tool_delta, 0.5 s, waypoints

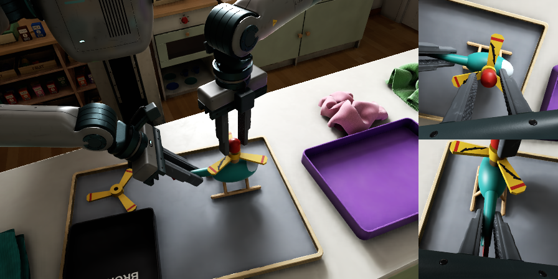R -70 569 451, 63 77 13, 21 0 -98, 18. L 22 485 470, 0 100 0, 83 0 56, 40. Camera 1349, -5 71 71, 100 6 0

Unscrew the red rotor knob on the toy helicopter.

R500500500500500500482 L500500500501500481460
